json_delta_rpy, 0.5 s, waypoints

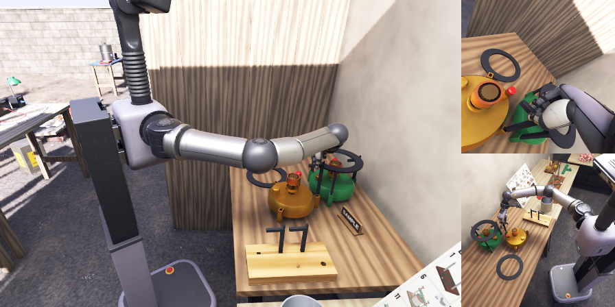R 576 -309 205, 2 3 -100, 62 79 3, 1, tips 12 32 104, 20 46 106, 5 46 105, -8 36 47. Base. Camera -122 -831 697, 46 75 -48, 85 -53 -1

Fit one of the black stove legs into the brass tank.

{"arm": {"position": {"x": 1.2, "y": -0.1, "z": -5.5}, "rotation": {"roll": -0.1, "pitch": -0.4, "yaw": -0.1}, "grip": 0.00, "thumb": {"thumb_x": 9.0, "thumb_y": 44.1, "thumb_z": -34.0}, "index": {"index_x": -6.9, "index_y": -25.6, "index_z": -15.8}, "middle": {"middle_x": -1.7, "middle_y": -22.8, "middle_z": -16.8}, "ring": {"ring_x": 0.0, "ring_y": -0.4, "ring_z": 0.3}}, "base": {"forward": 0.1, "left": 0.1, "turn_left": 0.0}}
